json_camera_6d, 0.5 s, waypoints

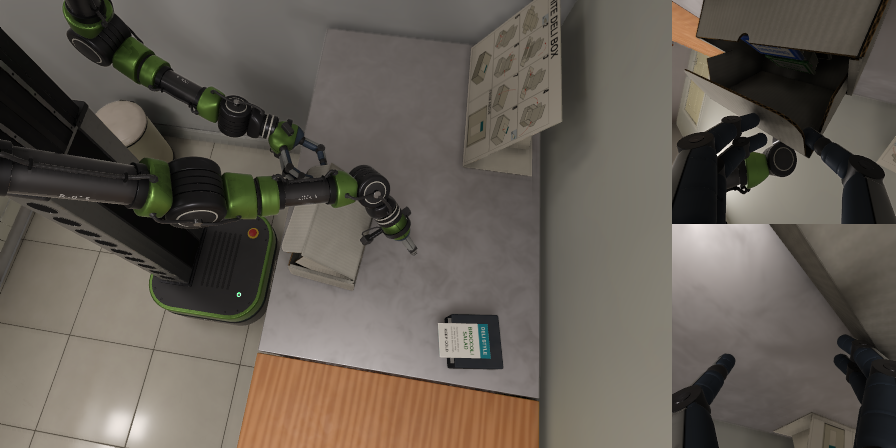R 155 19 1073, 22 19 96, -58 -77 29, 111, tips 0 -64 145, 12 65 146, -12 63 147. L -50 -122 1020, 63 77 -10, 72 -54 44, 40, tips 0 27 145, 12 -35 147, -12 -25 146. Base. Camera 1084, -2 -34 -94
{"right": {"position": [0.155, 0.019, 1.073], "rotation": [-0.787, 0.614, 0.055, -0.577, -0.765, 0.286], "gripper": 0.111, "thumb": [0.000, -0.064, 0.145], "index": [0.012, 0.065, 0.146], "middle": [-0.012, 0.063, 0.147]}, "left": {"position": [-0.050, -0.122, 1.020], "rotation": [-0.285, 0.350, 0.892, 0.720, -0.536, 0.441], "gripper": 0.040, "thumb": [0.000, 0.027, 0.145], "index": [0.012, -0.035, 0.147], "middle": [-0.012, -0.025, 0.146]}, "base": [0.000, 0.000, 0.000]}

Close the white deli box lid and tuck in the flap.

{"right": {"position": [0.155, 0.019, 1.073], "rotation": [-0.787, 0.615, 0.055, -0.578, -0.765, 0.285], "gripper": 0.112, "thumb": [0.000, -0.064, 0.145], "index": [0.012, 0.067, 0.145], "middle": [-0.012, 0.063, 0.147]}, "left": {"position": [-0.045, -0.130, 1.033], "rotation": [-0.049, 0.590, 0.806, 0.622, -0.613, 0.487], "gripper": 0.057, "thumb": [0.000, 0.043, 0.145], "index": [0.012, -0.038, 0.147], "middle": [-0.012, -0.037, 0.147]}, "base": [0.000, 0.000, 0.000]}
